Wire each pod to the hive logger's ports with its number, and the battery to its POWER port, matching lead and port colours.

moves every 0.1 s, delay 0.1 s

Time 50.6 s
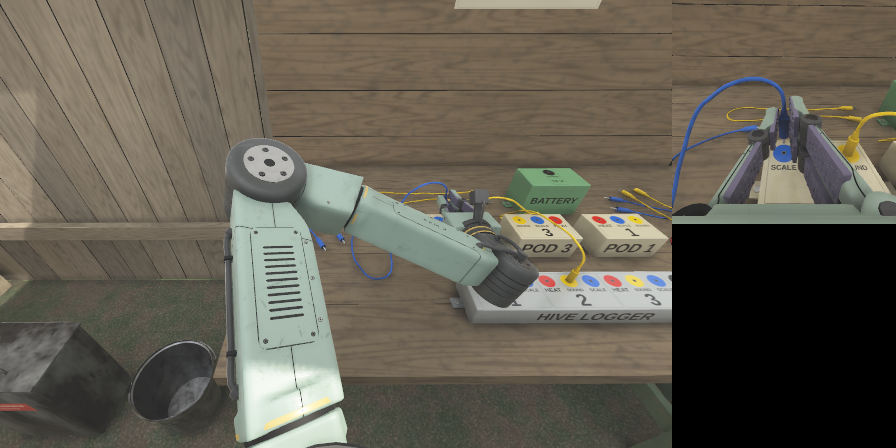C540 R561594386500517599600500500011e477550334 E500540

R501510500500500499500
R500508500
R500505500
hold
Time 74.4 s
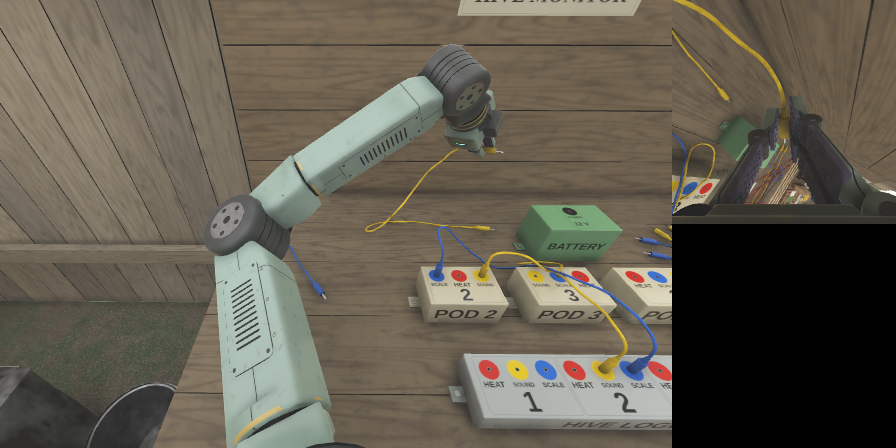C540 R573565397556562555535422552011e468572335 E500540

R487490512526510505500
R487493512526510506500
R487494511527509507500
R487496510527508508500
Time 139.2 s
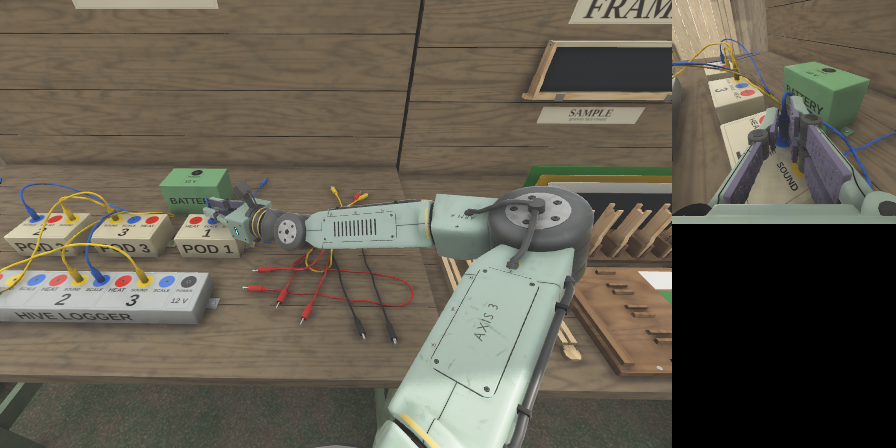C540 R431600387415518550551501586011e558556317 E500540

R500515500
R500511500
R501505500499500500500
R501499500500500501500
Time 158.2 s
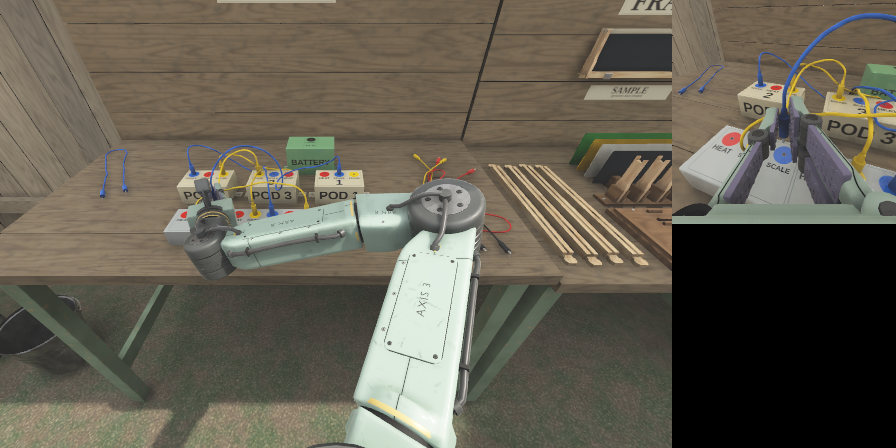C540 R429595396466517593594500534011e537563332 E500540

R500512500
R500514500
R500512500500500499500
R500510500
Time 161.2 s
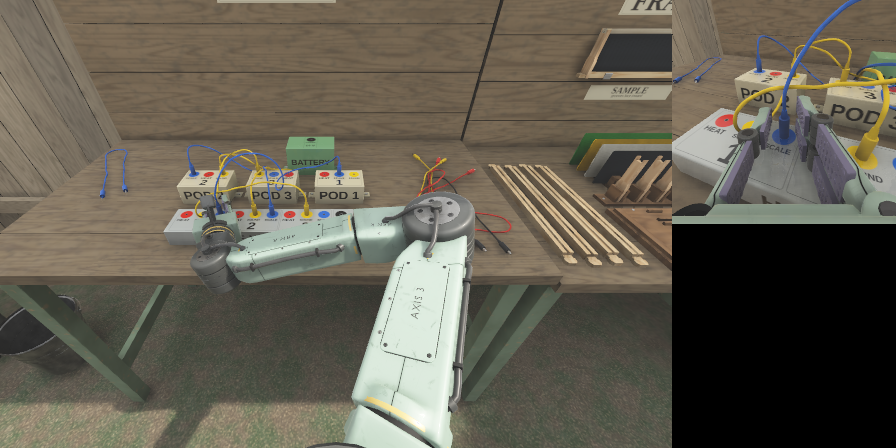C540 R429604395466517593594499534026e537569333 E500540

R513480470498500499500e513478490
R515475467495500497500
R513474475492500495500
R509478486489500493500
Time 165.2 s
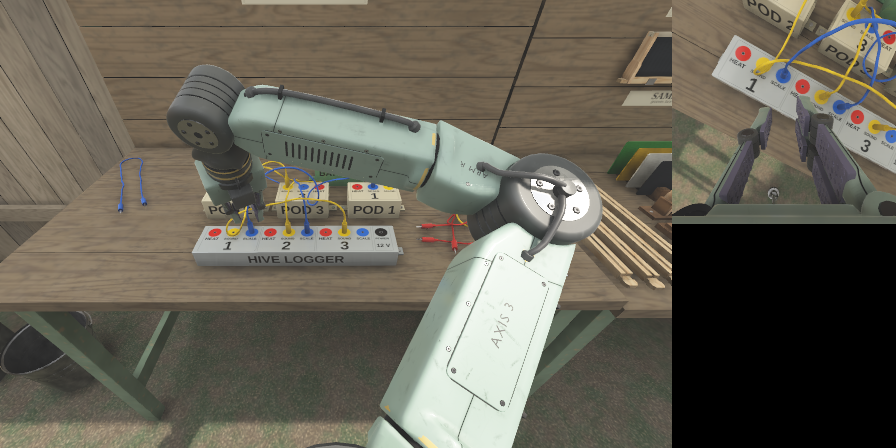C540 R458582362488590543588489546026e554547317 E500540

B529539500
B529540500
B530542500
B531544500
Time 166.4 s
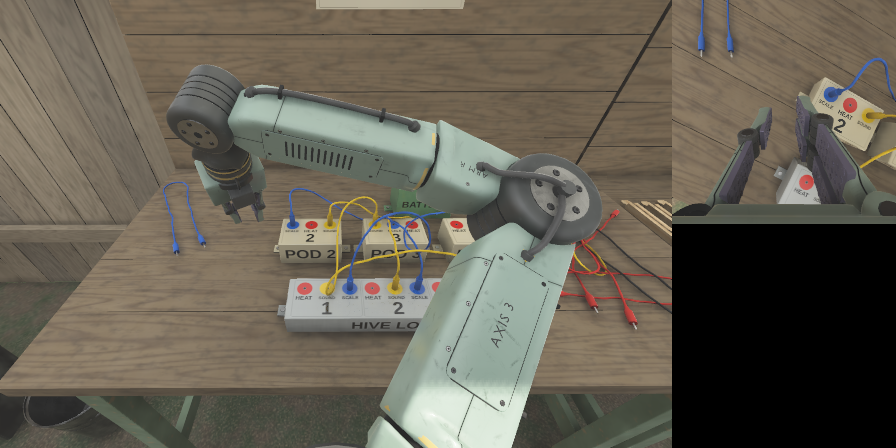C540 R458582362488590543588489546026e554547316 E500540

B530542500
B530542499
B529540499
B528539500
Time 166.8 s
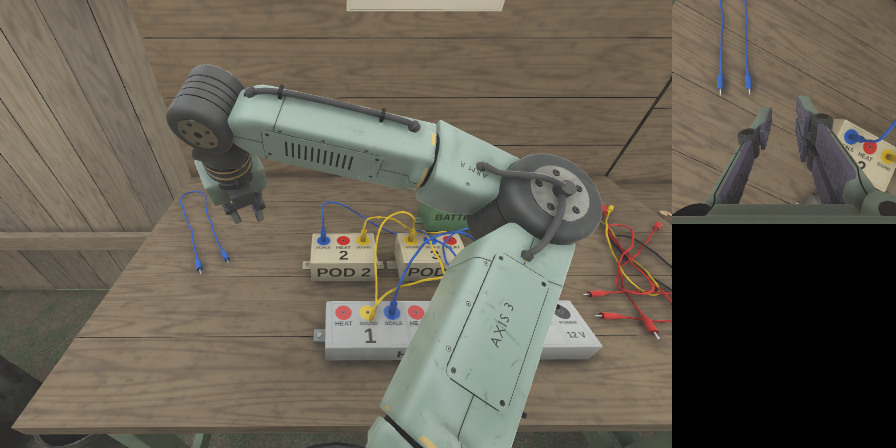C540 R458582362488590543588489546026e554547316 E500540

B527537500
B525534500
B523531500
B521530500
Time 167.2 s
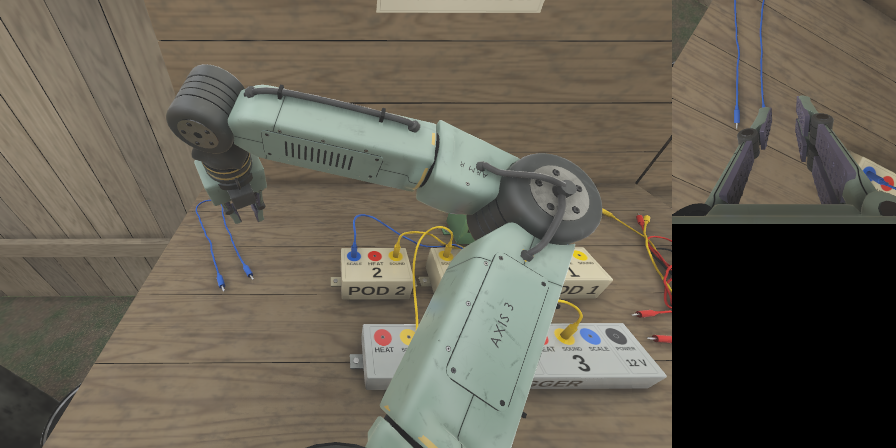C540 R458582362488590543588489546026e554547317 E500540

B519527500
B517524500
B515521500
B513518500
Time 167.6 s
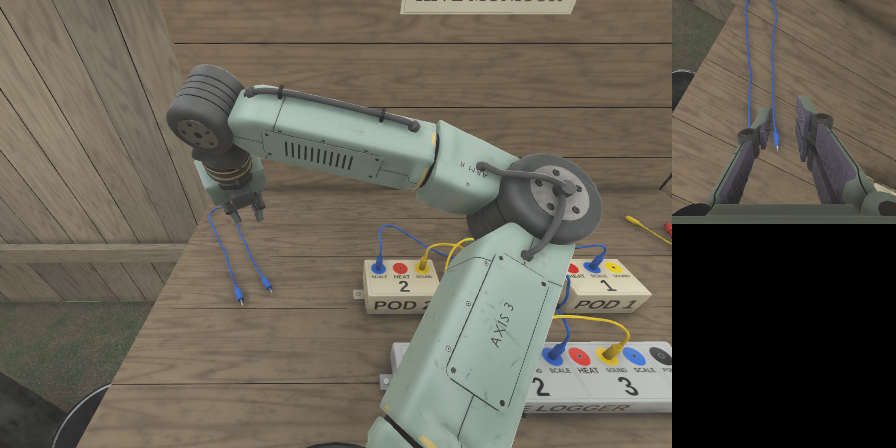C540 R458582362488590543588489546026e553547317 E500540

B511515500
B509512500
B506508500
B503504500
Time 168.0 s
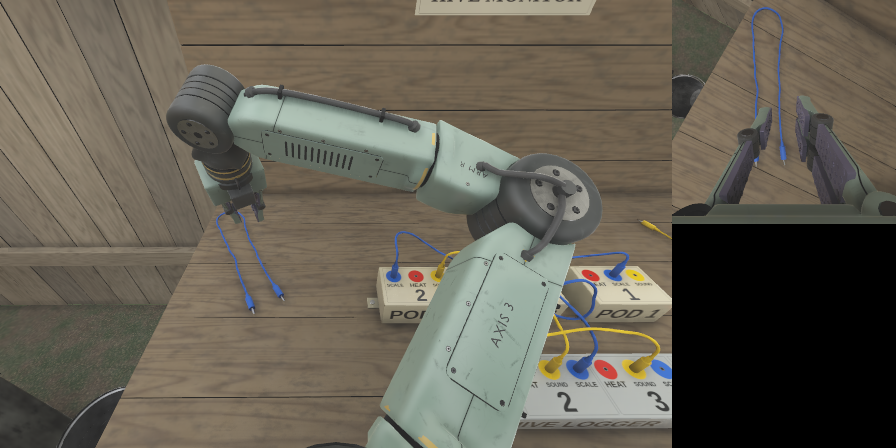C540 R458582362488590543588489546026e552547318 E500540

hold
hold
R506503495493499497500
R512506489486498494500
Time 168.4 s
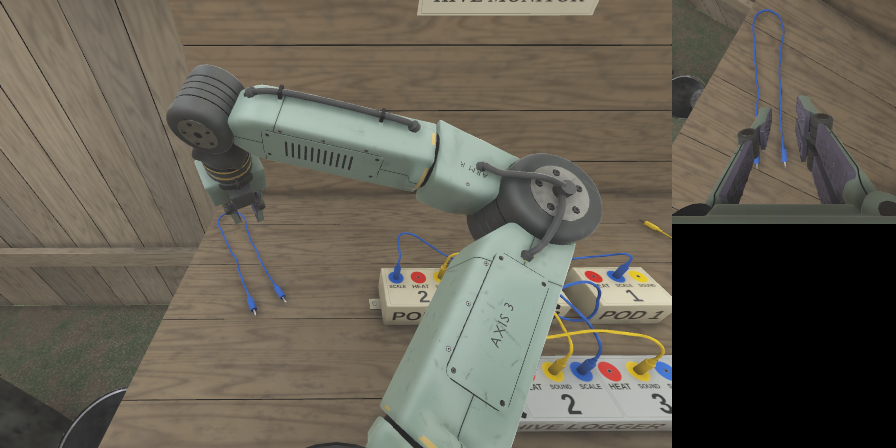C540 R459582362489590542588490547026e552547318 E500540

R515510486481497492500
R516513484478496490500
R515518485477496490500e489503509
R512521487477496491500e488506511
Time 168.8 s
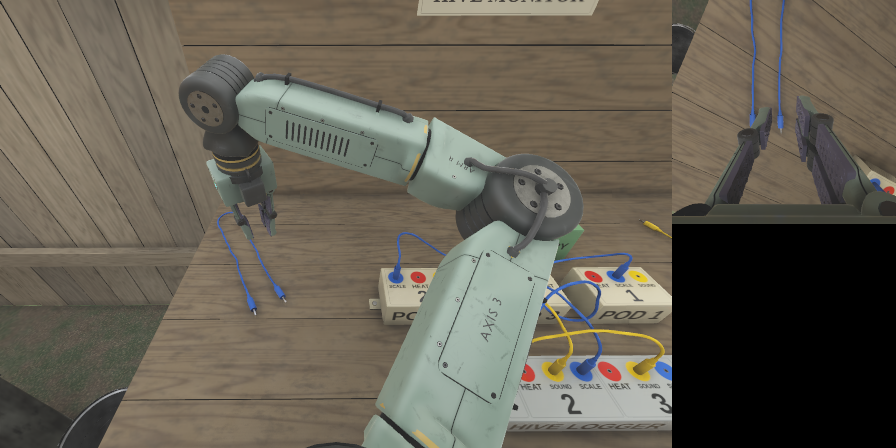C540 R465586356499599514584493553026e549548320 E500540

R509524490480497492500e488511512
R505526492484498493500e489511511
R502526495490499496500e495505505
R500523497e500496499
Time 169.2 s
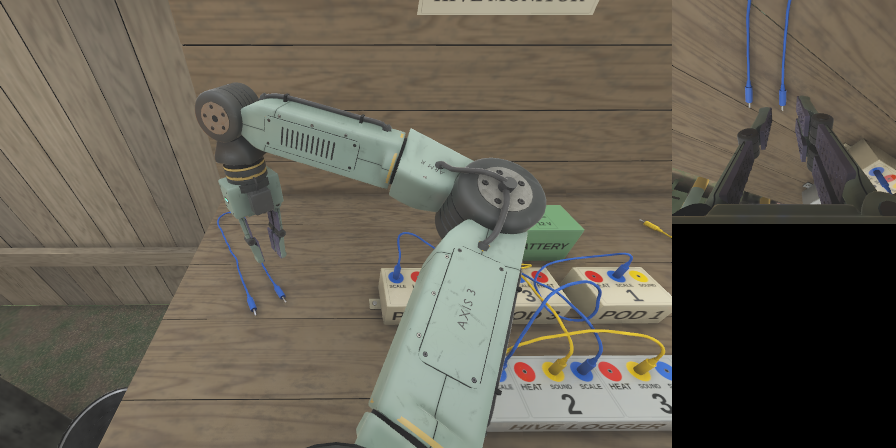C540 R468597352510599487582500558026e545552325 E500540

R500514498e502495497
R500504499e502498498
hold
hold
R501516499
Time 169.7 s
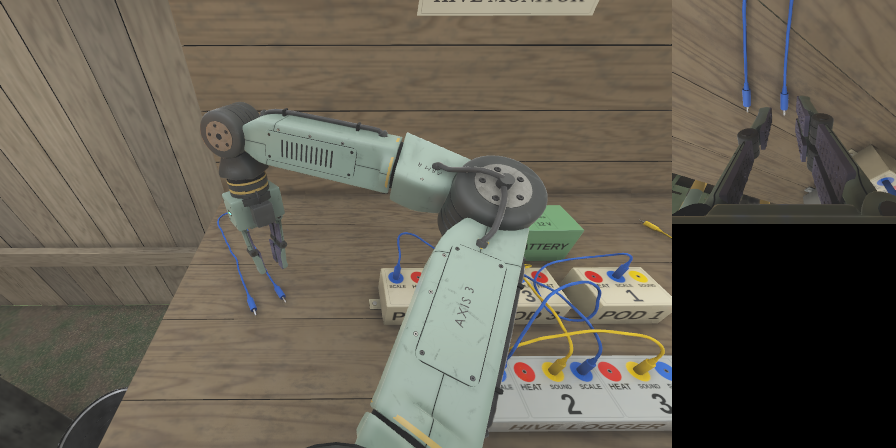C540 R468602351510598486582500558026e545551324 E500540

R502532498500501500500e506514501
R502534499e506514501
R501527499e505512501
R500520499
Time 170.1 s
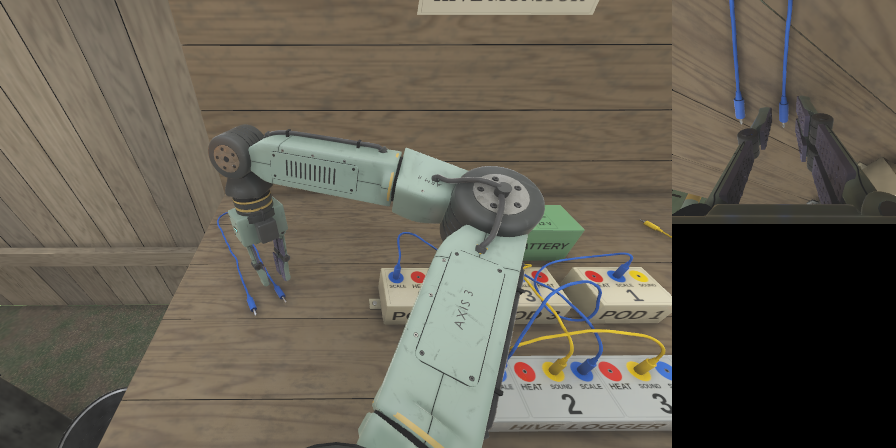C540 R469612351510598485582500557026e546556325 E500540

R500514500
hold
R500502500
hold
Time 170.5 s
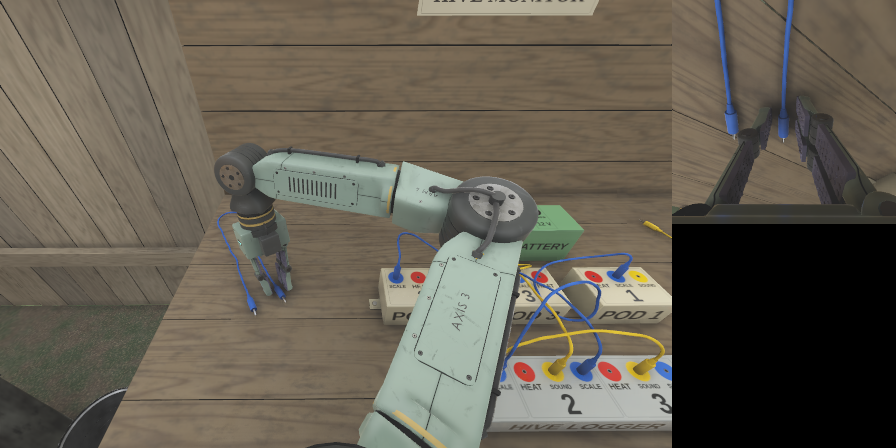C540 R469618351510598486582500557026e547559326 E500540

hold
R500502500500500500474
hold
hold
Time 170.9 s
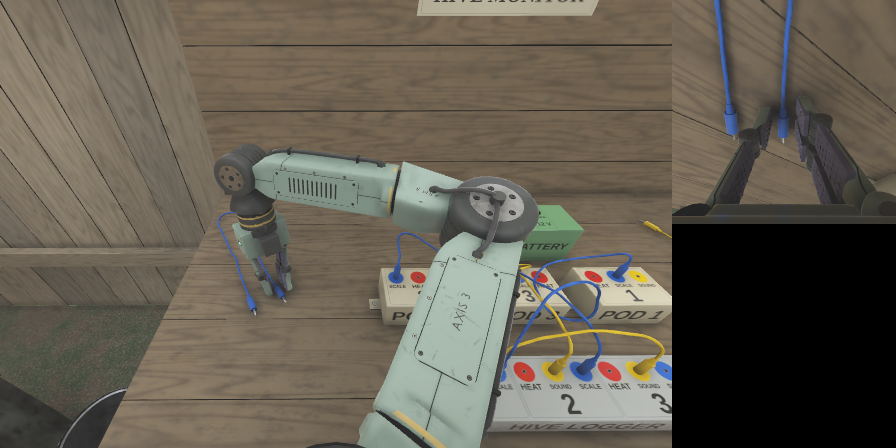C540 R469618351510599486582499557023e547559326 E500540

hold
hold
hold
hold
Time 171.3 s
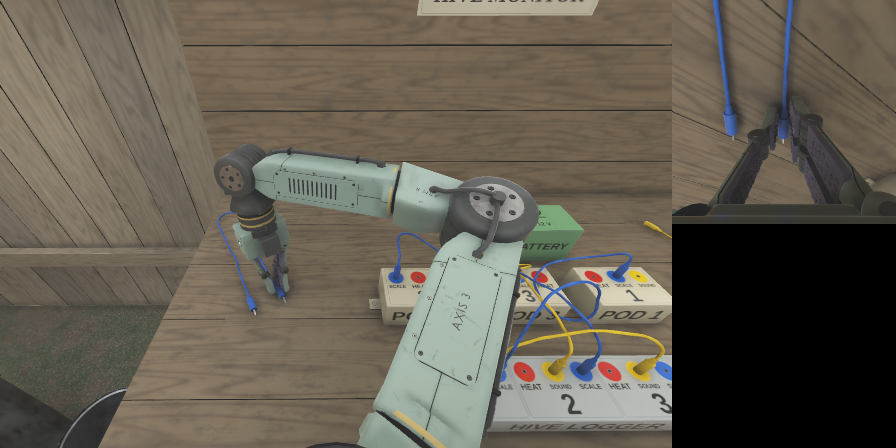C540 R469618351510599486582499557011e547559326 E500540

hold
hold
hold
R499488500
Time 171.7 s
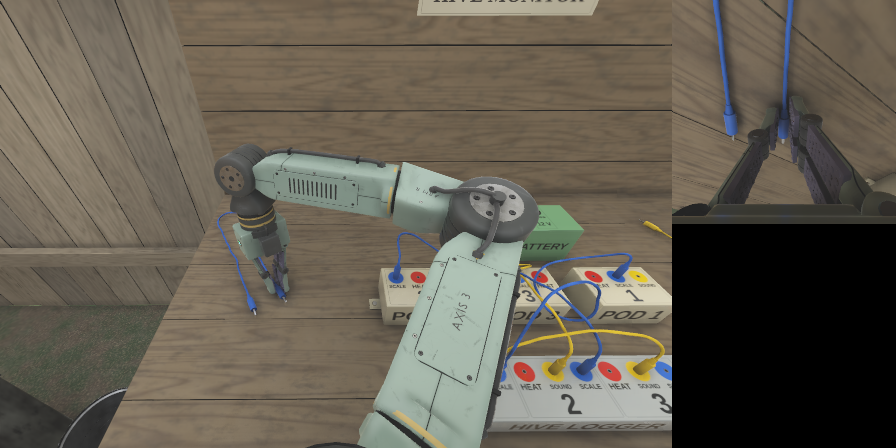C540 R469618351510599486582499557011e547559326 E500540

R499474500e499487497
R498457501e496478496
R497446501500500500500e494474495
R495442501503500503500e497474492
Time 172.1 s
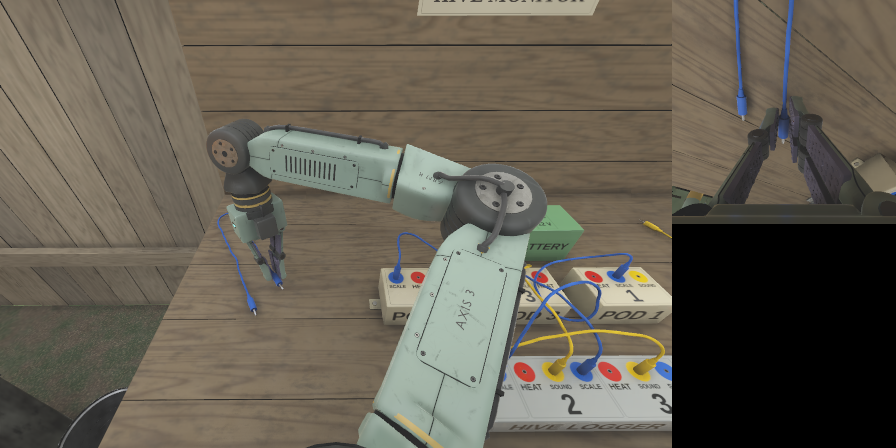C540 R469605351510599486582500557011e546554325 E500540

R494441501506500507500e502477489
R493442501507501509500e504480488
R490441501509501511500e504480487
R487442502510501512500e503482488
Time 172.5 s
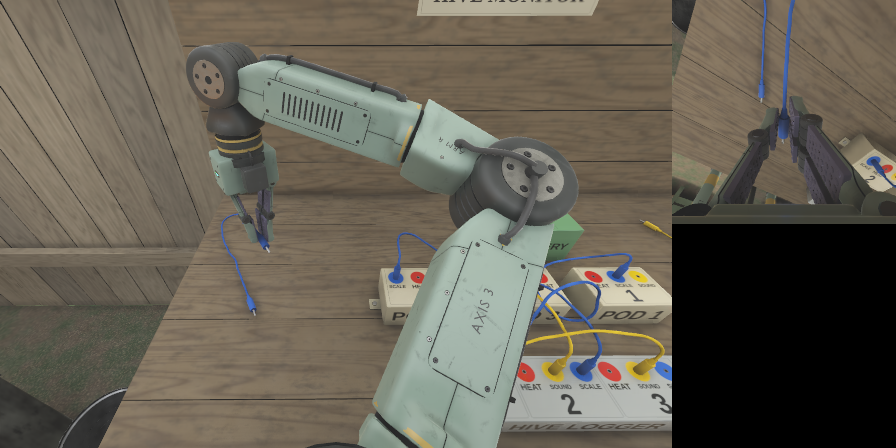C540 R466580351499600495583504556011e546544320 E500540

R484443503511501513500e501484490
R480445504512501514500e499486492
R476446504513501516500e497495499
R470448506515500518500e495504506
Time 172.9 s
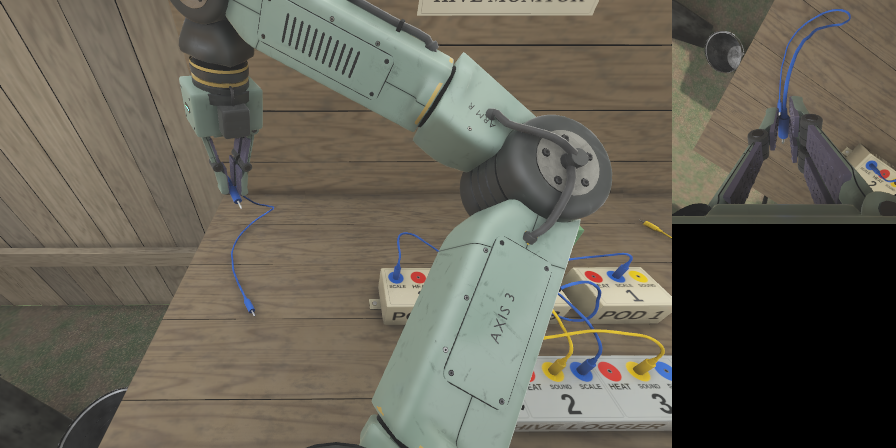C540 R458556352480597512582510557011e546536316 E500540

R466453508517499519500e494507508
R461461508519498519500e491514514
R458469508520498519500e491517515
R454478510520498520500e494516513
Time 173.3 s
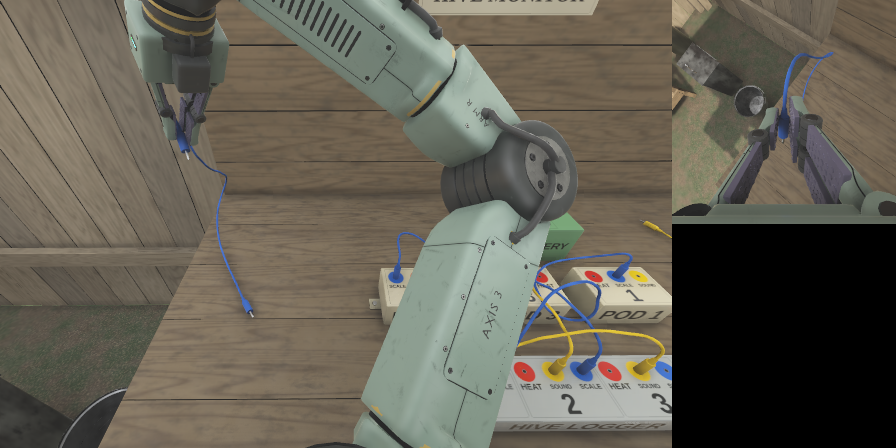C540 R443537355455582534577517562011e543539320 E500540

R453488510520498519500e497516510
R455497509519498518500e498518510
R460504508517498515500
R466507506514498512500
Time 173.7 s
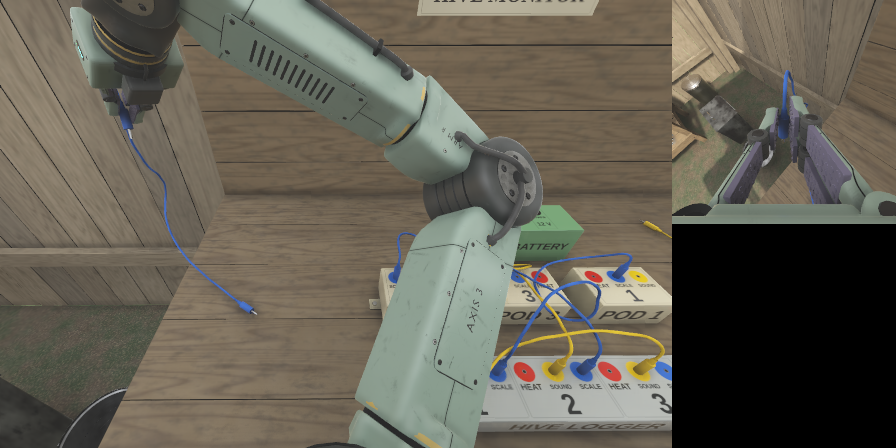C540 R424532359436556552571518568011e541545324 E500540

R474509504511499509500
R485507502507499506500
hold
R500501500
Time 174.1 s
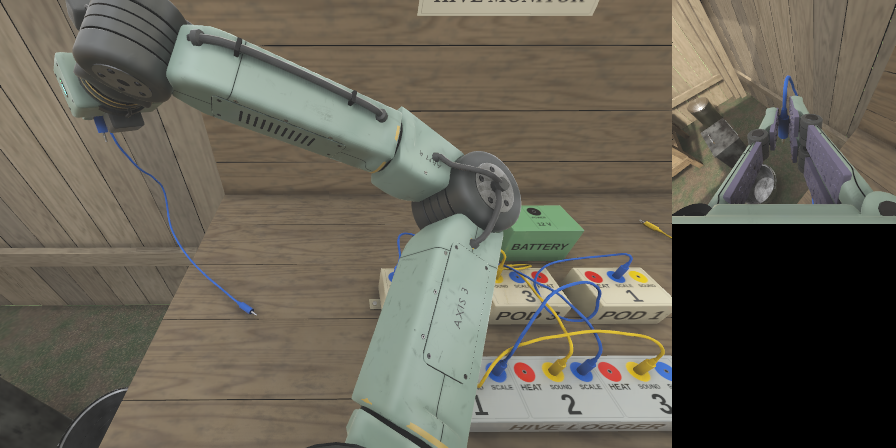C540 R415535360429541557568516572011e539551328 E500540

hold
hold
hold
hold
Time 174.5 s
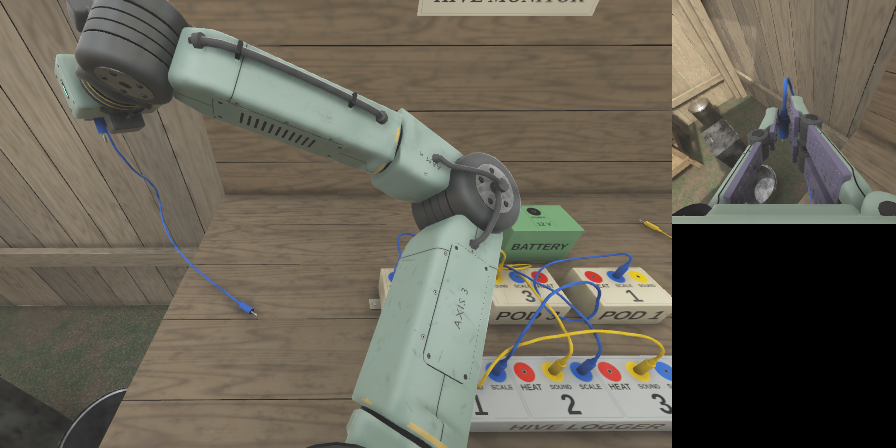C540 R415535361429541557568516572011e539551328 E500540

hold
B500497500
B500495500
B500492500
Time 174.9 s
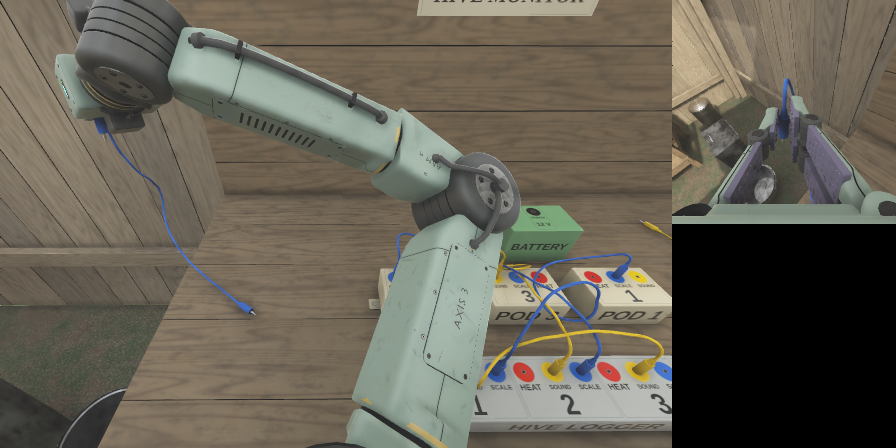C540 R415535361429541557568516572011e539551328 E500540

B499490500
B499488500
B499486500
B499483500
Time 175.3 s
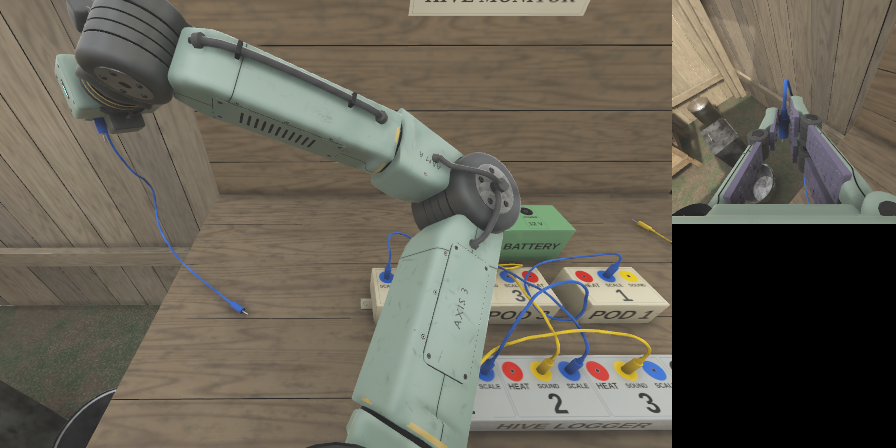C540 R415535361429541557568516572011e538551328 E500540

B499481500
B498479500
B498477500
B498475500
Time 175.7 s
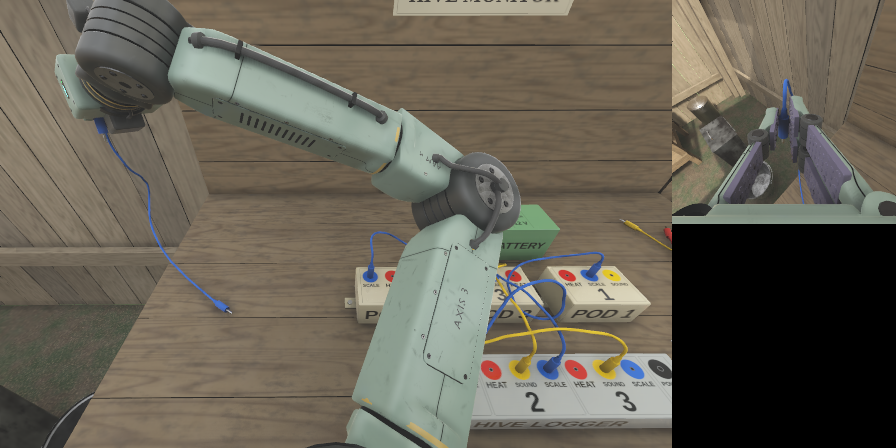C540 R415535361429541557568516572011e538551328 E500540

B498474500
B498472500
B498470499
B498468499
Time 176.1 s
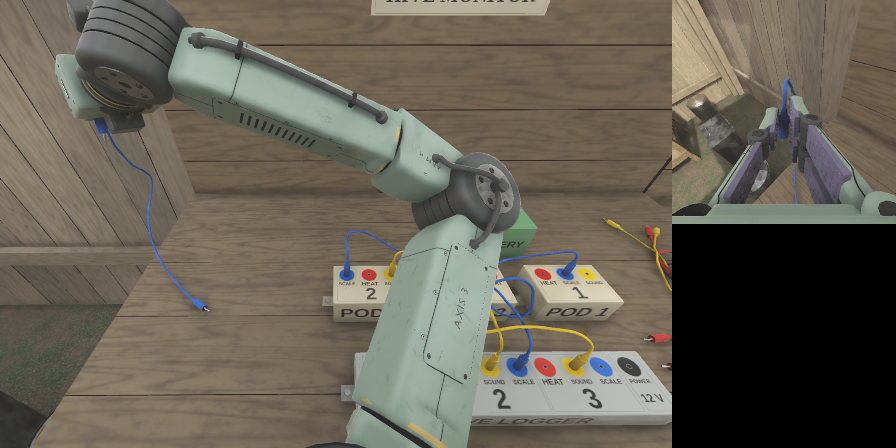C540 R415535361429541557568516572011e537551328 E500540

B498466500
B498465500
B498464500
B497462500
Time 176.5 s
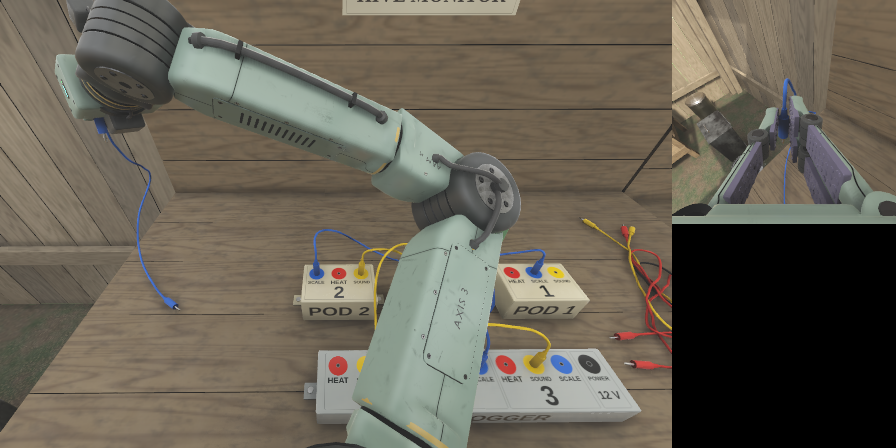C540 R415535361429541557568516572011e537551328 E500540

B497461500
B497459500
B497458500
B497458500
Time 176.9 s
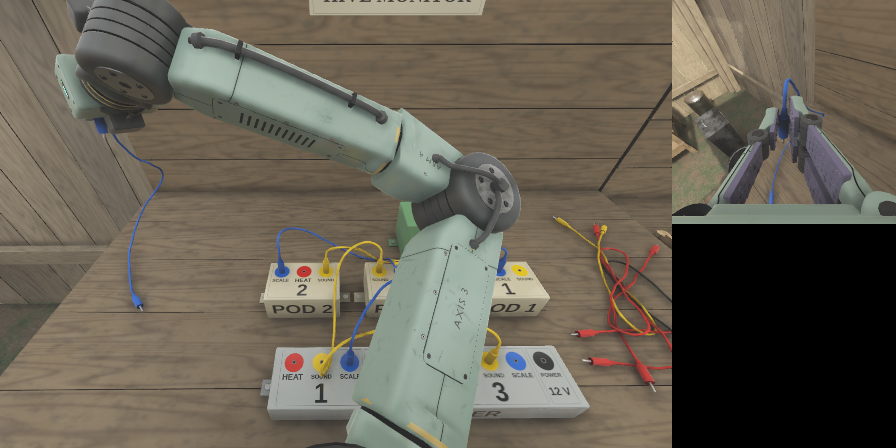C540 R415535361429541557568516572011e537551328 E500540

B497457500
B497456500
B497455499
B497455499
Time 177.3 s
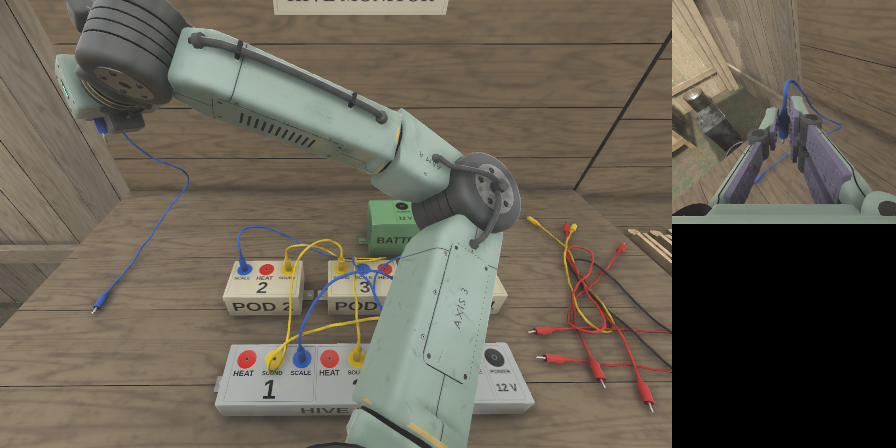C540 R415535361429541557568516572011e536551328 E500540

B497453500
B497453500
B497454500
B497453500
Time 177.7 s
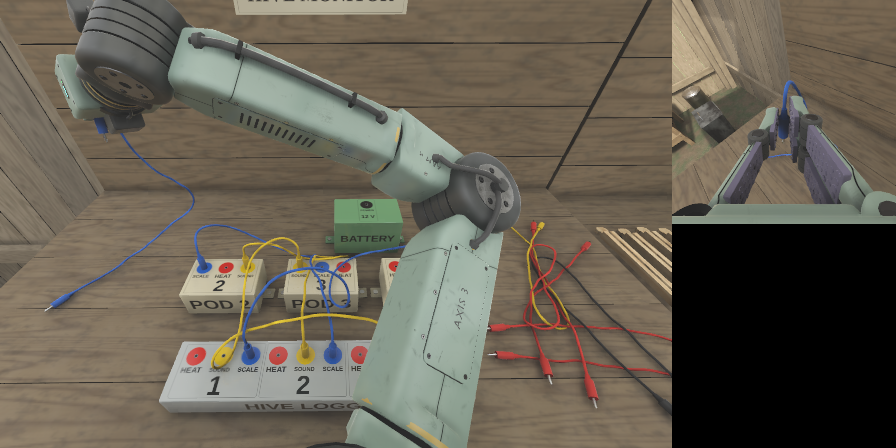C540 R415535361429541557568516572011e536551328 E500540

B496452500
B496452499
B497454500
B497454500
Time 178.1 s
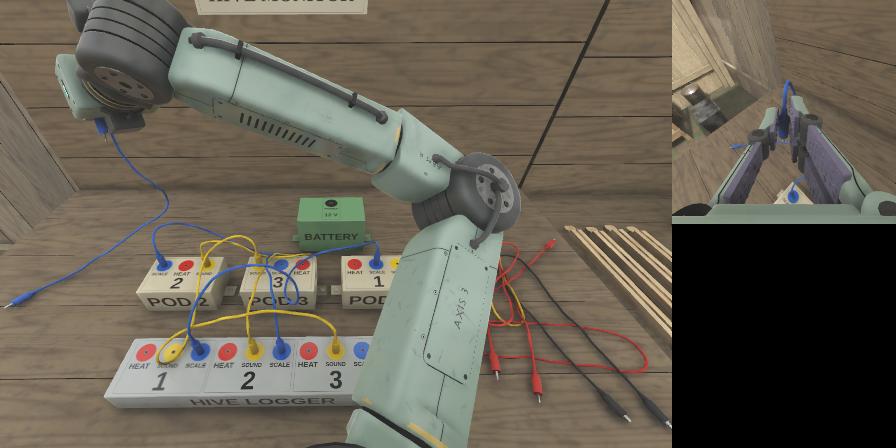C540 R415535361429541557568516572011e536551328 E500540

B497455500
B497454500
B497455500
B497456499
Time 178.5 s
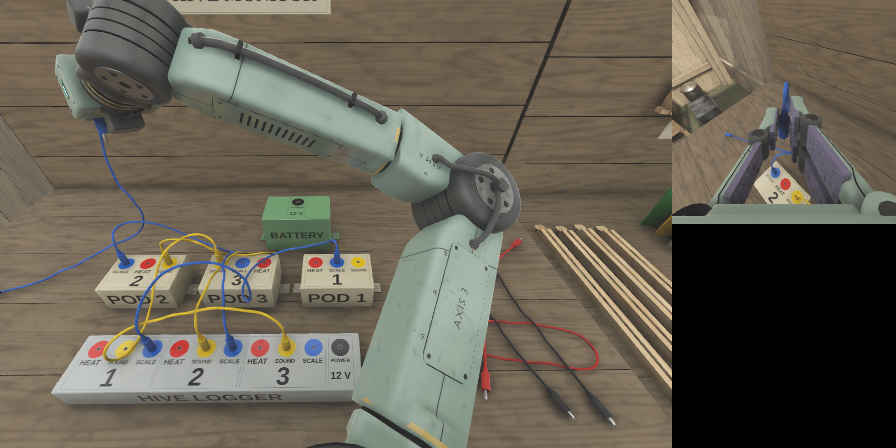C540 R415535361429541557568516572011e536551328 E500540

B497457499
B497458500
B497459500
B497460500
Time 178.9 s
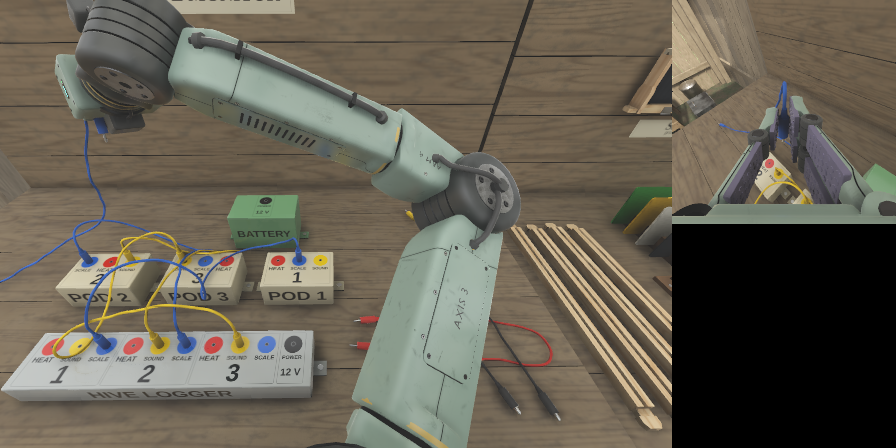C540 R415535361429541557568516572011e537551328 E500540

B497461500
B498463500
B498464500
B498465500
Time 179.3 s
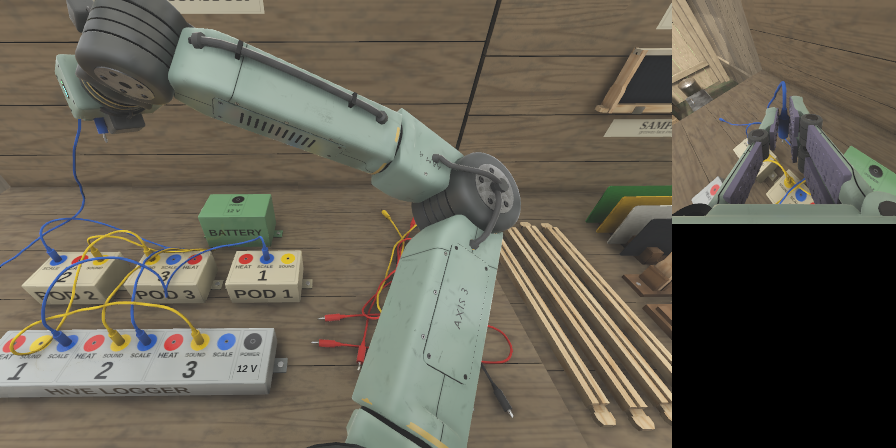C540 R415535361429541557568516572011e537551328 E500540

B497467500
B497469500
B498471500
B499472500
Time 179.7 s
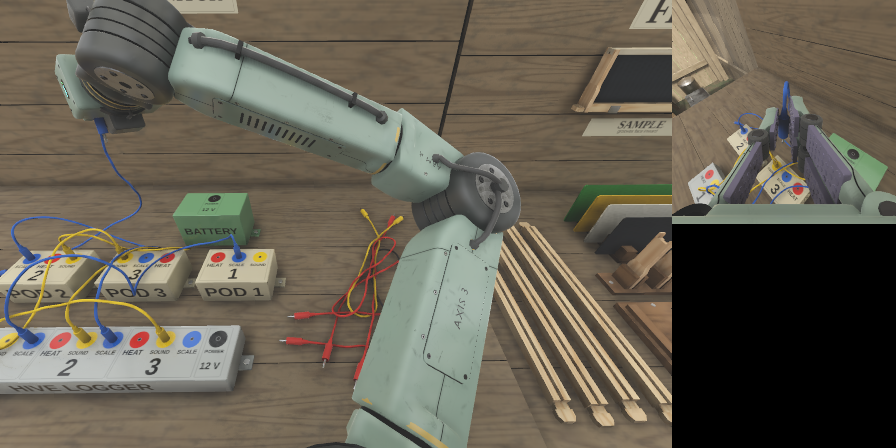C540 R415535361429541557568516572011e537551328 E500540

B498474500
B498476499
B498478499
B499480500
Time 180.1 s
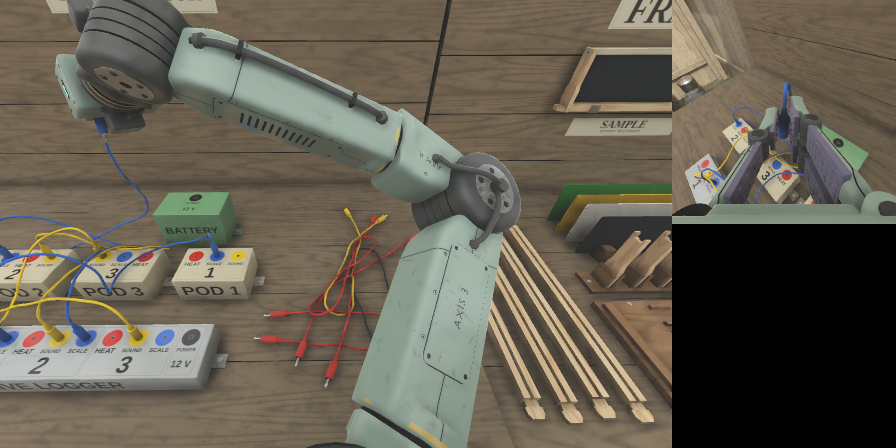C540 R415535361429541557568516572011e538551328 E500540

B499482500
B499484500
B499487500
B499489500
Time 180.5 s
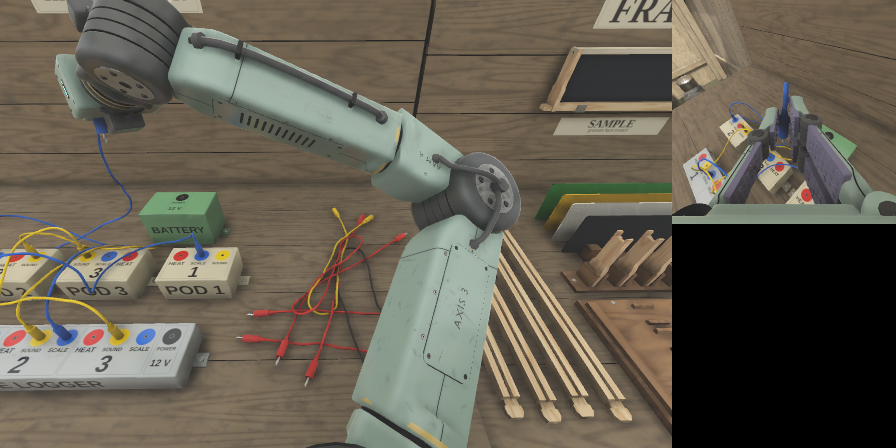C540 R415535361429541557568516572011e538551328 E500540

B499491500
B500493500
B500495500
hold
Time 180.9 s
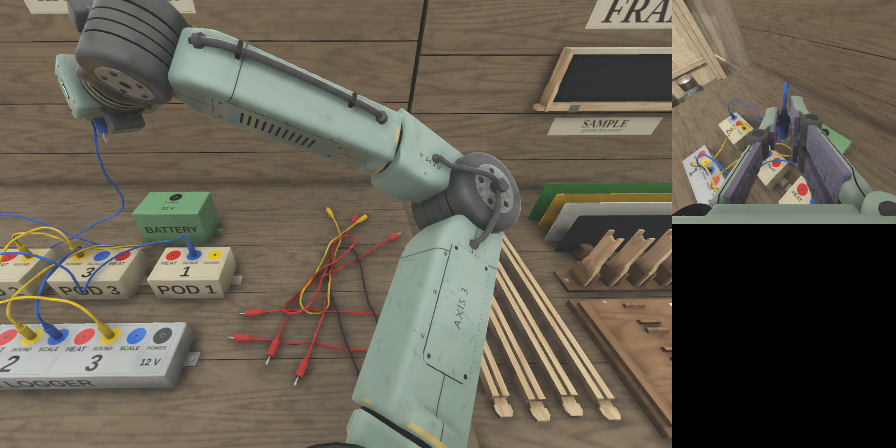C540 R415535361429541557568516572011e538551328 E500540

hold
hold
hold
hold
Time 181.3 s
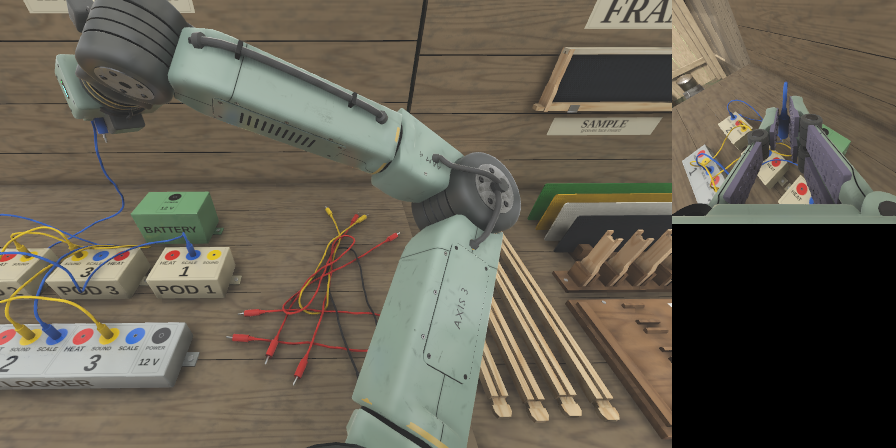C540 R415535361429541557568516572011e539551328 E500540

R489506502504500503500
R478513504509500507500
R471519504511499509500
R470523504511499508500
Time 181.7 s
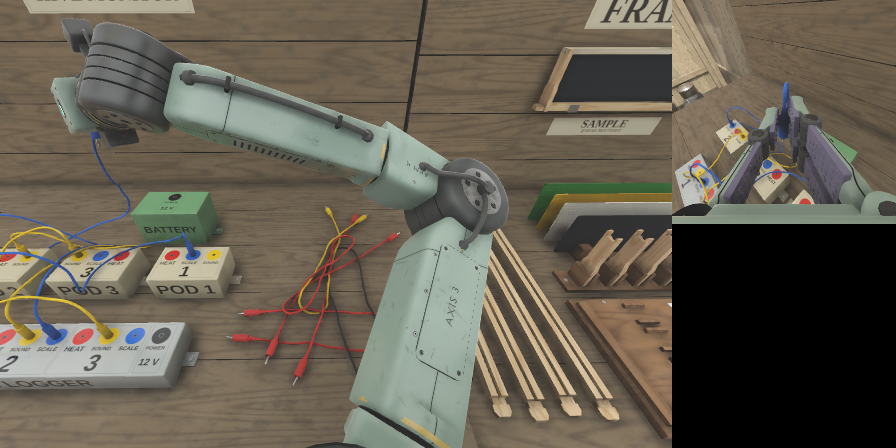C540 R409539362427532560567514573011e537554329 E500540

R467531503511499506500
R465538502509499504500
R466545502507499501500
R468551500505499498500
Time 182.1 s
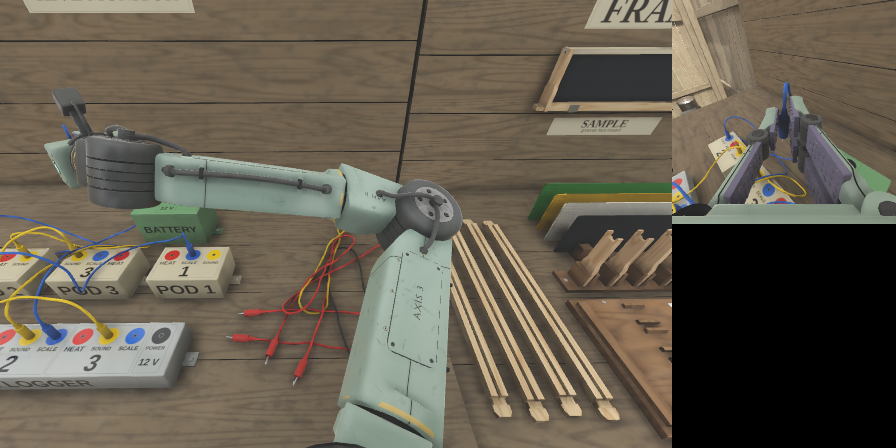C540 R395553363424518563565509576011e529566336 E500540

R473556497504499497500
R478557494503499497500
R485551492503499497500
R490546490
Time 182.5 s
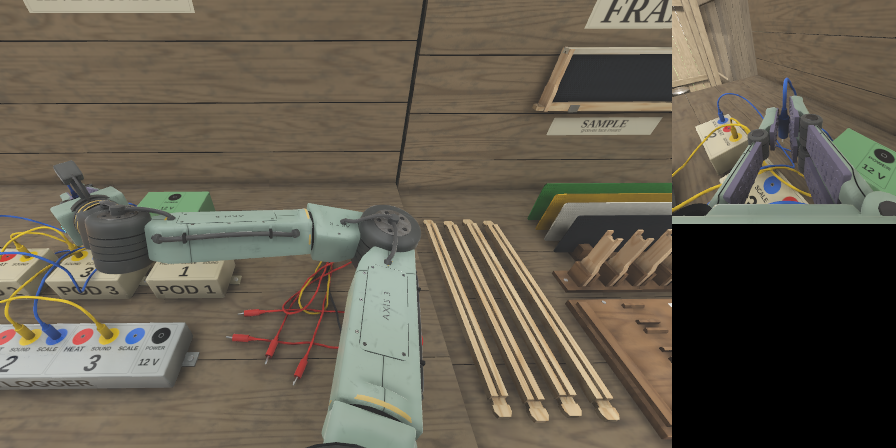C540 R384577362424517562564502577011e519580339 E500540

R496536490
R498528491
R499516494
hold
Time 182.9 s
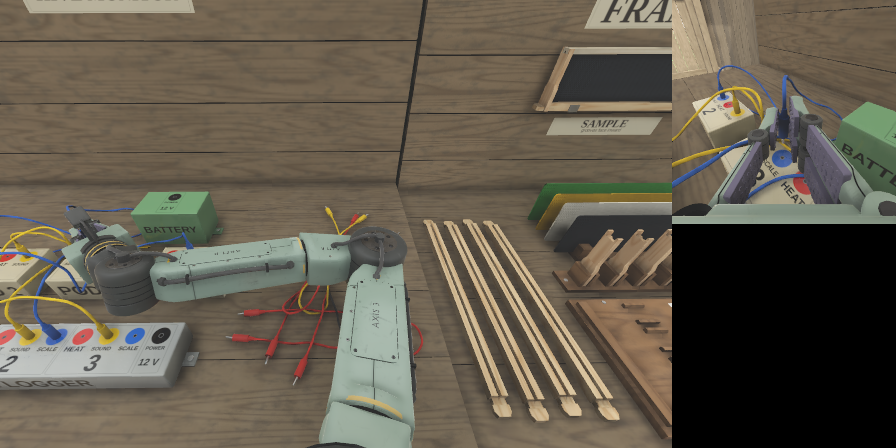C540 R382591358424517562563500577011e516590339 E500540

hold
hold
hold
R500506501501500499500
R500513501502499498500
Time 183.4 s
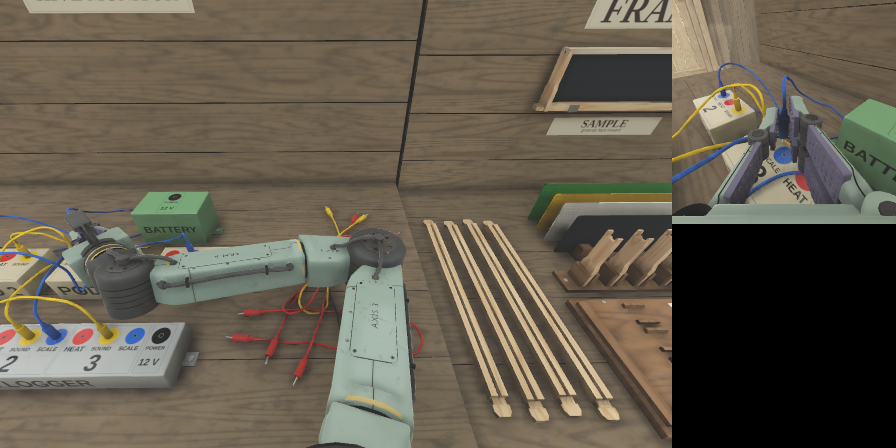C540 R382591357424517562563500577011e516591339 E500540

R500515501
R500512500501500499500
R500510500
R500508500
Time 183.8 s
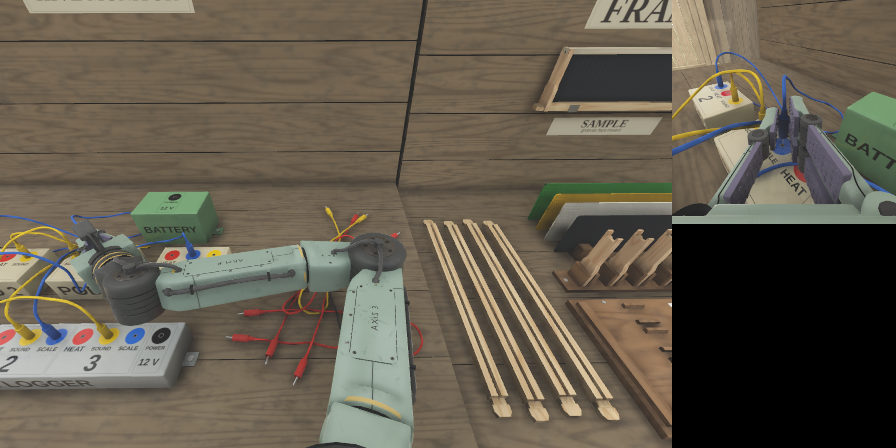C540 R382597358424517562563497578011e517594338 E500540

R500505500
hold
hold
R500506500499500499500
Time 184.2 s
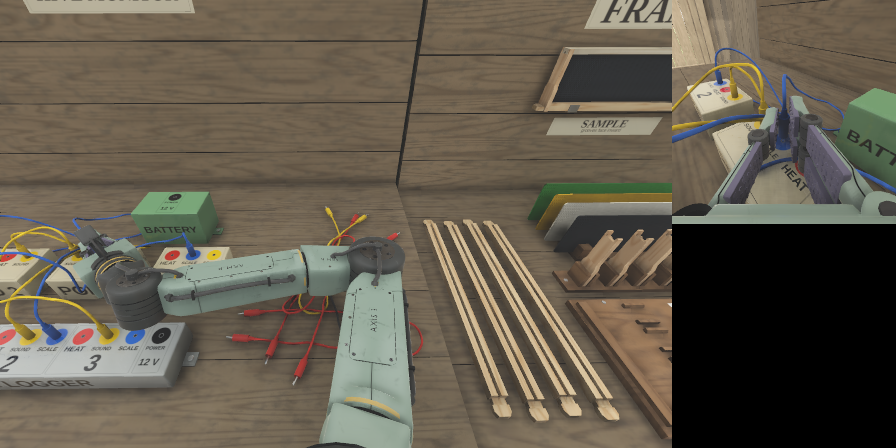C540 R381599358424517562563497578011e516595338 E500540

R500510501498499498500
R500514501497499497500
R500516501497500496500
R500515501
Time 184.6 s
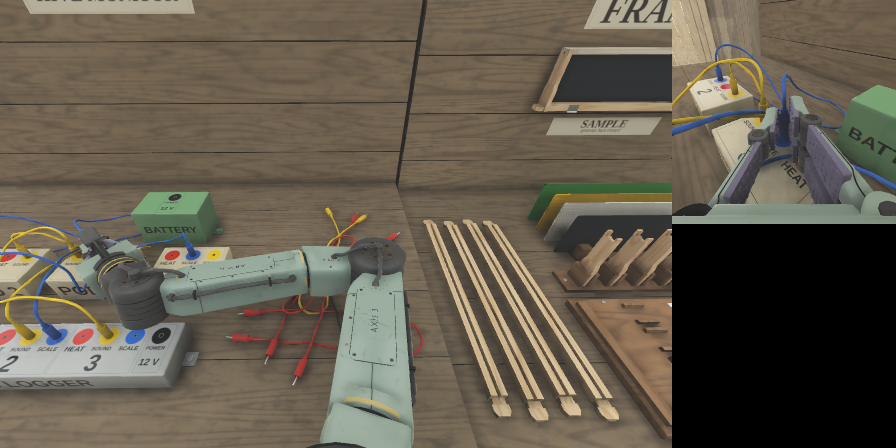C540 R381600358423518561562497578011e517596338 E500540

R500511501
R500505501499500499500
R501500500500500501500
R501498500
